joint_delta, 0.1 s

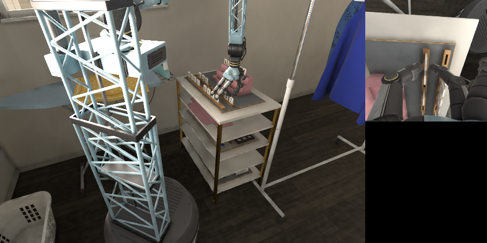R joints 42 62 13 105 -39 18 -135, 584 -321 93, 0 0 -100, -73 68 0, 15, tips 0 -21 176, 30 125 156, 0 18 178, -30 124 158. Torso joints 756. Base. Camera -605 -570 709, 73 37 -57, 43 -90 -4

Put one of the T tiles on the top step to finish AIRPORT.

R499504499498499498500501t500500500i500500500m500500500r500501499 B500500500
